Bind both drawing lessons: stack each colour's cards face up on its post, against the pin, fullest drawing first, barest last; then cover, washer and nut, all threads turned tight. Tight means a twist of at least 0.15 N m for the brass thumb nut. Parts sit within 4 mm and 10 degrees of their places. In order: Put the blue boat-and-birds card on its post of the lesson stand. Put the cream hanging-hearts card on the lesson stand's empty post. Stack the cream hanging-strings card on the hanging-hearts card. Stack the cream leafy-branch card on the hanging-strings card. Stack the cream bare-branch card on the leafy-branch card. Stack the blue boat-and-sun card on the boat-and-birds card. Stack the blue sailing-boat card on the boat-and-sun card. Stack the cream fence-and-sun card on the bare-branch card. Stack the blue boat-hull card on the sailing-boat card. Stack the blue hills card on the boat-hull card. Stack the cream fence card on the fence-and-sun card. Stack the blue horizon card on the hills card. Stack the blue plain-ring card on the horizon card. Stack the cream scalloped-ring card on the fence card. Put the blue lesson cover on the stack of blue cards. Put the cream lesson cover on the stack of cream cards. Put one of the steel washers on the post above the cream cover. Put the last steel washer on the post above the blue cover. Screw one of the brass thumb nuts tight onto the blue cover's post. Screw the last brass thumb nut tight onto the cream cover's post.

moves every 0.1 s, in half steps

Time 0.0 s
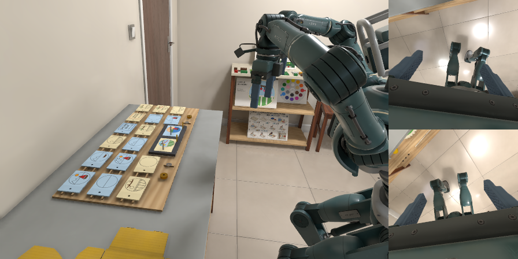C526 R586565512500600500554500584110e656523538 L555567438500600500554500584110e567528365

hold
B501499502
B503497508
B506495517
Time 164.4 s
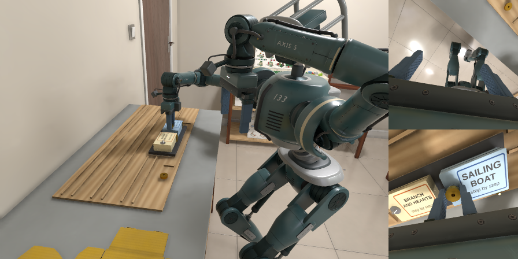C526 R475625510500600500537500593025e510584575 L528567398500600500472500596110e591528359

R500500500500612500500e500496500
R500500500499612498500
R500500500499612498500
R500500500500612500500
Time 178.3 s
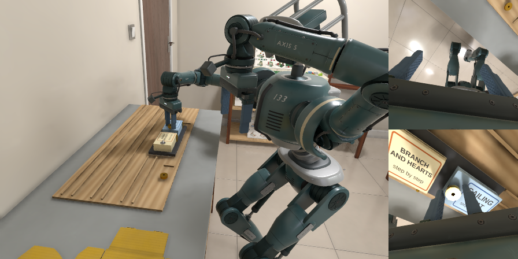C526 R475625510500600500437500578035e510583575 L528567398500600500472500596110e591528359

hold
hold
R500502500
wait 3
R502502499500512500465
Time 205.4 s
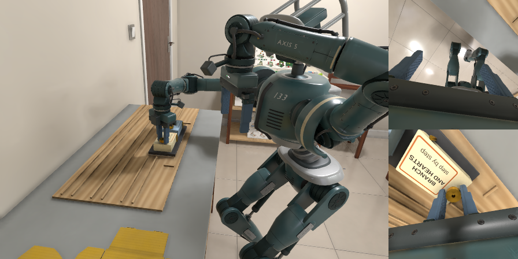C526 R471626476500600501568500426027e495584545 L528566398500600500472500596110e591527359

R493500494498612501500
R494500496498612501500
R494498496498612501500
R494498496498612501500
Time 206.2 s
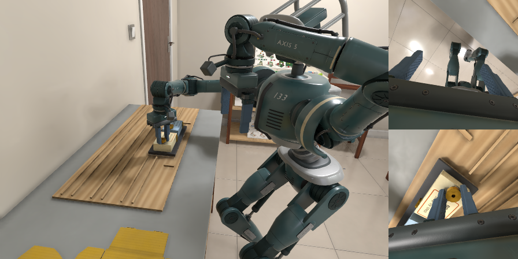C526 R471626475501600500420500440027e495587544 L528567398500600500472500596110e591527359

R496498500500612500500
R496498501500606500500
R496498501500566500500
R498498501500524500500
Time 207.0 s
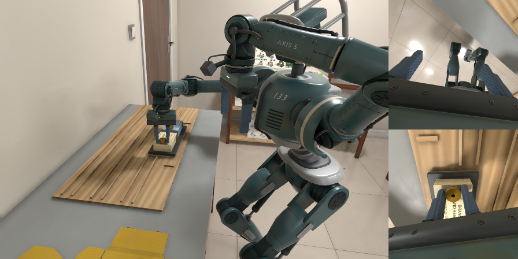C526 R470625475500600499400500491035e495587544 L528567398500600500472500596110e591527359

R498500501500438500500
R500500500501406502500
R500500500501390502500
R500500500500388500500
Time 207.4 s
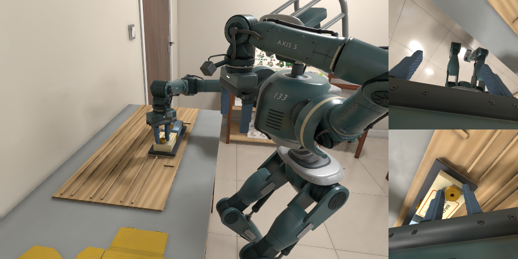C526 R470625475500600500429500429035e495586544 L528567398500600500472500596110e591527359

R500500500500388500500
R500500500501388502500
R502500499501388502500
R500500500500388500500
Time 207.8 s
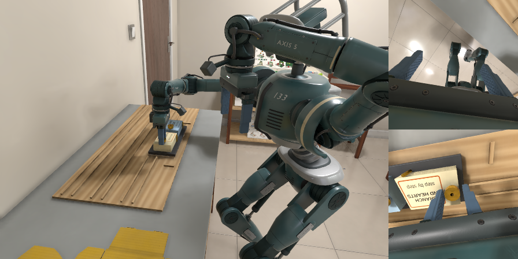C526 R470625475500600500505500400035e495585544 L528567398500600500472500596110e591527359

R500500500500388500500
R500500500500388500500
R500500500500388500500
R500500500500388500500
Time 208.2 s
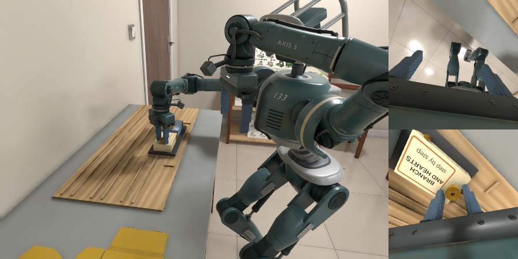C526 R470625475500600500577500436035e494584544 L528567398500600500472500596110e591527359

R500500500499388503500
R500500500499390503500
R500500500500388500500
R500500500502388499500
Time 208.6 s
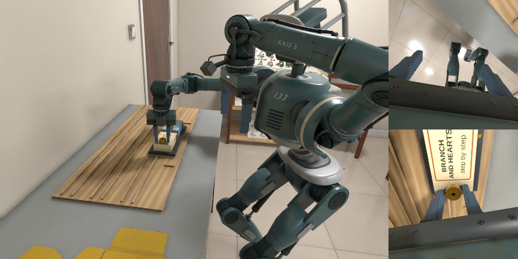C526 R470625475500600500599500514035e495584545 L528567398500600500472500596110e591527359

R500500500500388500500
R500500500500388500500
R501500502501388502500
R500500500501388502500
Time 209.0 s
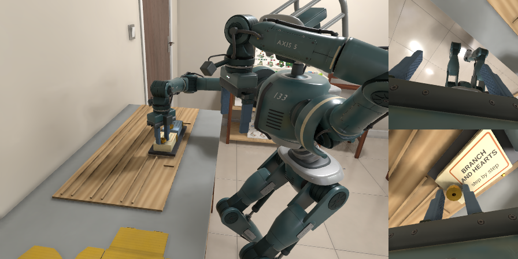C526 R471625475499600500556500583035e494583545 L528567398500600500472500596110e591527359

R500500500500388500500
R500500500500388500500
R500500500500388500500
R500500500500388500500
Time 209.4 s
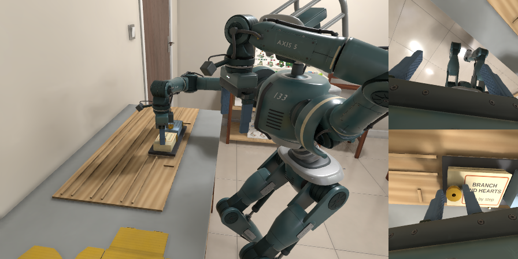C526 R470625475500600500476500597035e494583545 L528567398500600500472500596110e591527359

R500500500500388500500e500492500
R500500500500396500500
R500500500501436502500
R500502500500476500500
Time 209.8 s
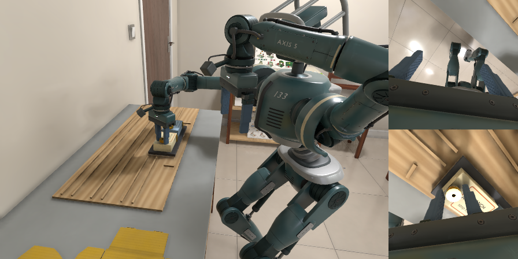C526 R471625475500600500425500566035e495581545 L528567398500600500472500596110e591526358

R500500500500496500500
hold
R500500500500502500465
R500500500500512500500
R500500500500528500500
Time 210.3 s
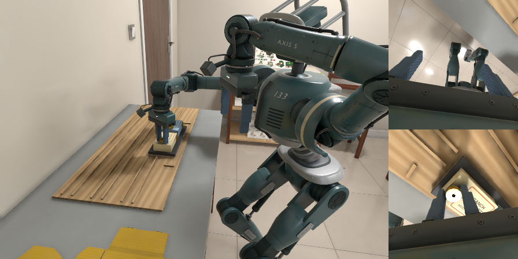C526 R470625475500600500427500569028e495582545 L528567398500600500472500596110e591526358

R500500500500560500500
R500500500500594500500
R502500499499608498500
R502500499499610498500
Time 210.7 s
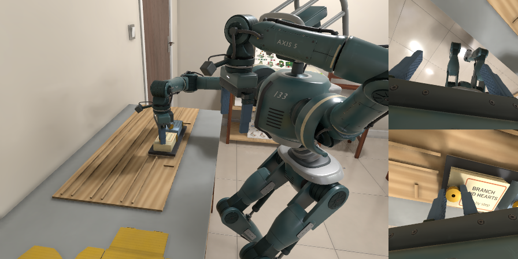C526 R470625475500600500479500598027e495582545 L528567398500600500472500596110e591526358

R502500499499612498500
R501500497499612498500
R501500497499612498500
R501500497500612500500
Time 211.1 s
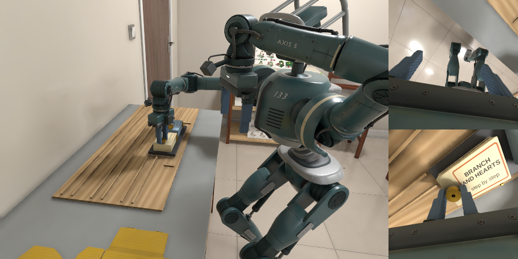C526 R470625476500600500559500581027e495583545 L528567398500600500472500596110e591526358

R500500496500612500500
R500500496498612501500
R500500496498612501500
R500498494498612501500
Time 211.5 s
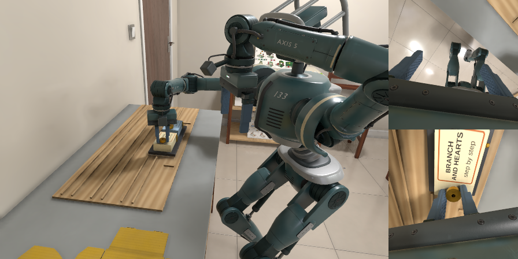C526 R471626476500600501599500511027e495584545 L528567398500600500472500596110e591526358

R500498494498612501500
R498498494498612501500
R498498494498612501500
R496498495498612501500
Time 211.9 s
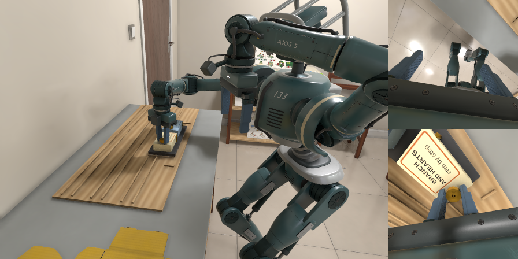C526 R471626476500600501581500442027e495585545 L528567398500600500472500596110e591526358

R496498495498612501500
R496498495498612501500
R496498495498612501500e500484504
R494498496498612501500
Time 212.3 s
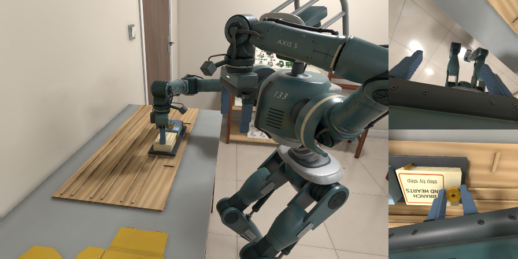C526 R471626475500600500501500400027e495585544 L528567398500600500472500596110e591526358

R495498498498612501500
R495498498498614501500
R495498498498612501500
R496498500498612501500
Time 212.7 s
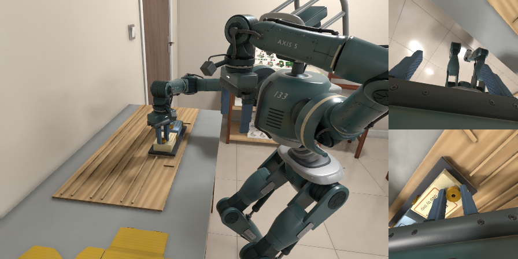C526 R471626475501600500427500432027e495585544 L528567398500600500472500596110e591526358

R496498500500612500500
R496498501500606500500
R498498501500566500500
R498498501
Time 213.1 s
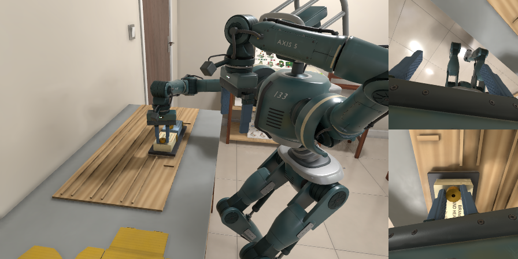C526 R471626475500600500400500494027e495586544 L528567398500600500472500596110e591526358

R498498501500504500500
hold
hold
R498498501501488502510
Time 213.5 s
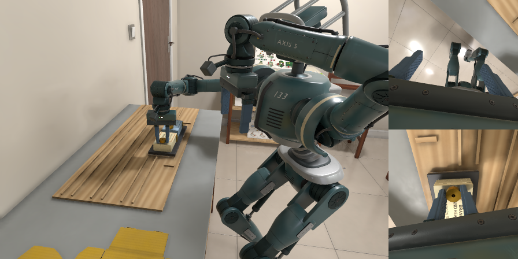C526 R471626475500600500400500496027e495586544 L528567398500600500472500596110e591526358

R498498501501472502508
R498498501500438500500
R500500500500406500500
R500500500500392500500
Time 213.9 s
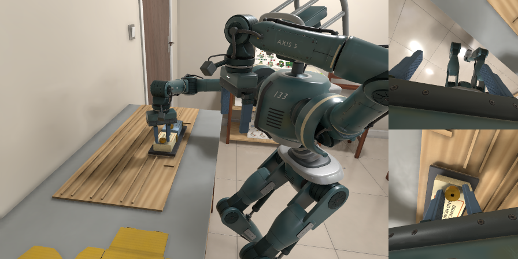C526 R470625475500600500411500455035e495585544 L528567398500600500472500596110e591526358

R500500500501388502500e500486504
R500500500501386502500
R500500500500388500500
R500500500500388500500
